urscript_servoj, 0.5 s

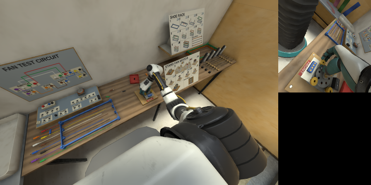R joints 21 25 82 62 -107 -89, 424 -303 895, 0 0 -100, -11 99 0, 18, tips 15 31 124, 23 63 125, 6 63 125, -10 40 66, -22 39 59. Torso joints 459. Base. Head -29 55. Camera 54 -37 1553, 50 -28 -82, -49 -87 0
servoj([0.3614, 0.4437, 1.4324, 1.0903, -1.8594, -1.5620])
rq_move(208)
set_thumb([0.015, 0.031, 0.124])
set_index([0.023, 0.063, 0.125])
set_middle([0.006, 0.063, 0.125])
set_ring([-0.010, 0.040, 0.066])
set_little([-0.022, 0.039, 0.059])
set_torso([0.459])
set_base([0.000, 0.000, 0.0000])
set_head([-0.5074, 0.9578])

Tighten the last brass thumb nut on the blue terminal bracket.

servoj([0.0027, 0.5189, 1.8408, 0.8679, -1.2686, -0.5771])
rq_move(255)
set_thumb([0.021, 0.070, 0.104])
set_index([0.021, 0.041, 0.116])
set_middle([0.005, 0.044, 0.116])
set_ring([-0.009, 0.041, 0.061])
set_little([-0.021, 0.040, 0.056])
set_base([0.000, 0.000, -0.0005])
